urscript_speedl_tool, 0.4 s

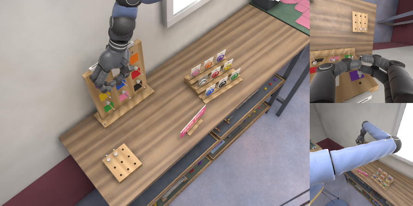R -208 771 582, -32 92 -21, -72 -39 -58, 0, tips 0 -11 158, 15 9 160, -15 8 159. Base. Camera 1069, -4 83 55, 100 5 0

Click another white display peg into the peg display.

speedl(in_tool([-0.013, -0.001, -0.004, 0.07, -0.01, -0.06]), a=5)
rq_move(255)
set_thumb([0.000, 0.000, 0.000])
set_index([0.000, 0.000, 0.000])
set_middle([0.000, 0.000, 0.000])
set_base([0.000, 0.000, 0.000])
